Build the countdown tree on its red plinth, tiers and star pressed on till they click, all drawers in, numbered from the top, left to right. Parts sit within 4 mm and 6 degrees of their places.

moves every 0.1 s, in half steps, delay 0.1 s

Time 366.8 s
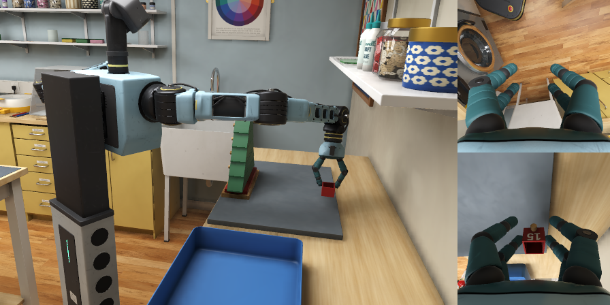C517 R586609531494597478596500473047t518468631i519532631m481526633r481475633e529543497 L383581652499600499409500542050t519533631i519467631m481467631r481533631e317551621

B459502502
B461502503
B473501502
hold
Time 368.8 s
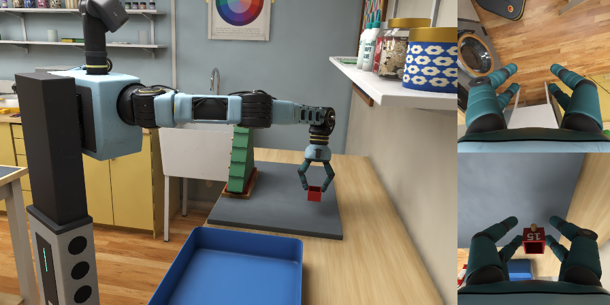C517 R571608520495597477597500476047t518468631i519532631m481526633r481475633e517542484 L370581640499600500409500542050t519533631i519467631m481467631r481533631e305551608

R374446490497464501500
R355440490496458502500
R346438493496456502500
R341440497496454502500
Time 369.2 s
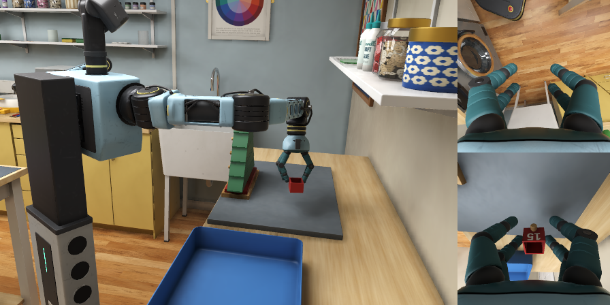C517 R552600519501597476600498496047t518468631i519532631m481526633r481475633e514540468 L370581640499600500409500542050t519533631i519467631m481467631r481533631e305551608

R339444503493454503500
R339450508493452503500
R337458516492452502500
R337468528492450502500e510478528
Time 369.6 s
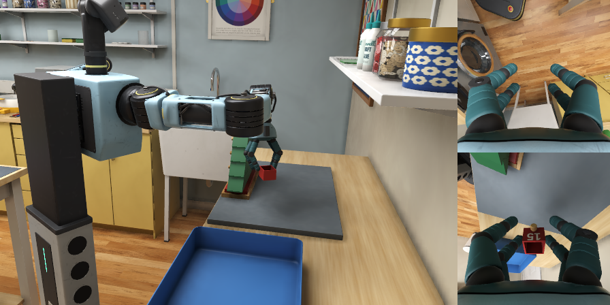C517 R527591520508596475597498522047t518468631i519532631m481526633r481475633e509540459 L370581640499600500409500542050t519533631i519467631m481467631r481533631e305551608

R340482542490448501500e524470564
R347496556488446499500
R355518569489440498500
R365536580489432498500
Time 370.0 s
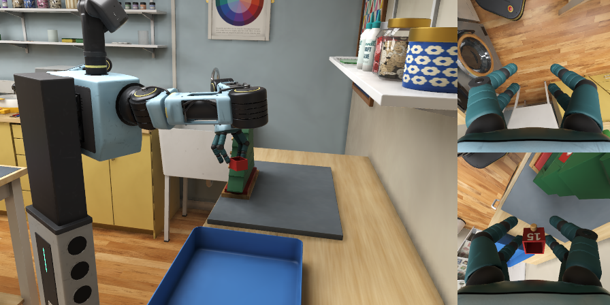C517 R502588527517595473587498549047t518468631i519532631m481526633r481475633e512536466 L370581640499600500409500542050t519533631i519467631m481467631r481533631e305551608

R378560585491422496500
R396578584492412494500e505500676
R421594575494402494500
R446600563496400495500
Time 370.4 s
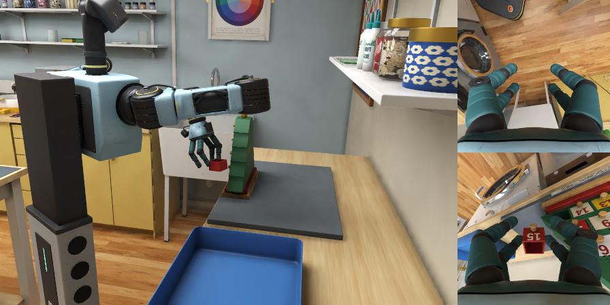C517 R484597541532592478558500581047t518468631i519532631m481526633r481475633e516534493 L369581640499600500409500542050t519533631i519467631m481467631r481533631e305551608

R476592544498408496500
R499576526499424497500
R512550511501448498500
R518528502503468499500
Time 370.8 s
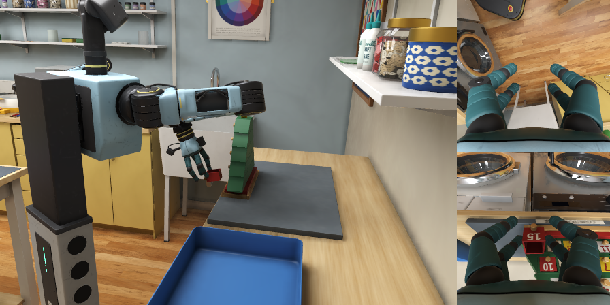C517 R480612549542591493514501599048t518468631i519532631m481526633r481475633e515538508 L369581640500600500409500542050t519533631i519467631m481467631r481533631e305551608

R513512499
hold
hold
hold
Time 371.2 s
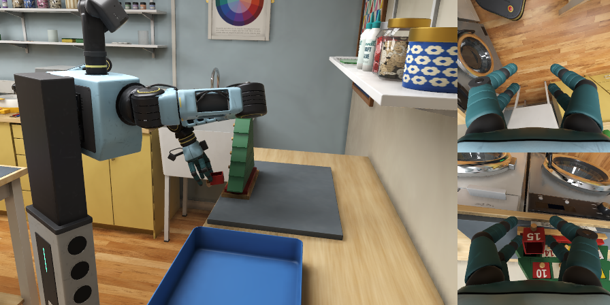C517 R482614549542591498504500600048t518468631i519532631m481526633r481475633e515539505 L369581640500600500409500542050t519533631i519467631m481467631r481533631e305551608

R499500497
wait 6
R503500495
hold
hold
hold
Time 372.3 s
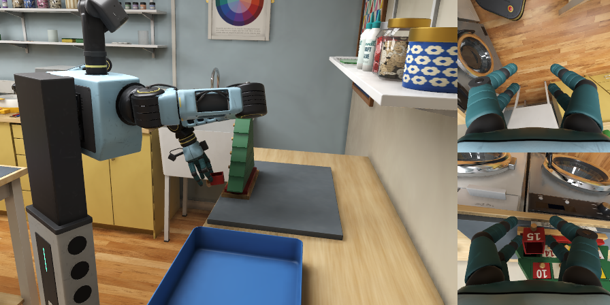C517 R482614549542591498504500600048t518468631i519532631m481526633r481475633e516539504 L369581640500600500409500542050t519533631i519467631m481467631r481533631e305551608

R499500497
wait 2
R508500496499502497500
R516502494501502496500
R522502493501502496500
R522500493
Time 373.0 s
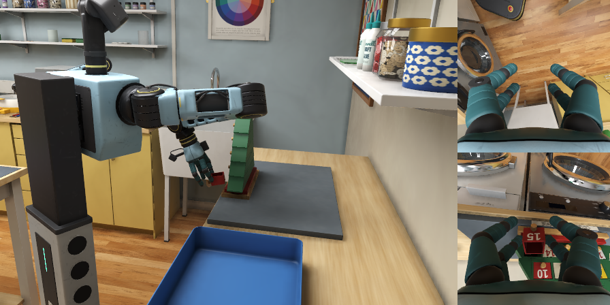C517 R483614548543590498505500600048t518468631i519532631m481526633r481475633e516539504 L369581640500600500409500542050t519533631i519467631m481467631r481533631e305551608

R519498493
R516498494
R512502493501500498500e499492494
R507506490e503494492
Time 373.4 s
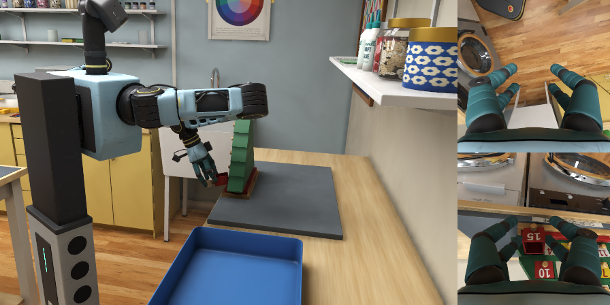C517 R487614548544590498505500600048t518468631i519532631m481526633r481475633e516539501 L369581640500600500409500542050t519533631i519467631m481467631r481533631e305551608

R507504493502504501500
R509498497500506507500
R516492501502512516500
R521486504502518523500
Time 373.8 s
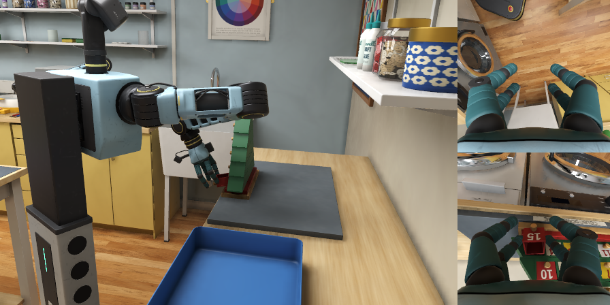C517 R488615547543590498506499600048t518468631i519532631m481526633r481475633e516538499 L369581640500600500409500542050t519533631i519467631m481467631r481533631e305550608

R527484503503520524500
R532484502503520524500
R534488499504516519500
R533490498503512517500
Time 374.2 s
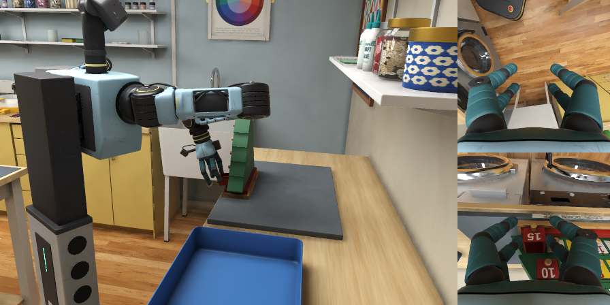C517 R491613548532595495516500599048t518468631i519532631m481526633r481475633e517537492 L369581640500600500409500542050t519533631i519467631m481467631r481533631e305550608

R522494496503508509500
R512496496
hold
hold
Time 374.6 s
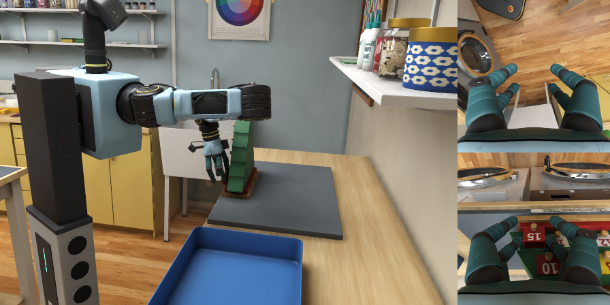C517 R495612548524597495522500598048t518468631i519532631m481526633r481475633e517537486 L369581640500600500409500542050t519533631i519467631m481467631r481533631e305550608

hold
Rm500493499r500507499
Rm500499500r500499500
Rt500498500i500502500m500502500r500498500
Rt500495500i500505500m500504499r500496499
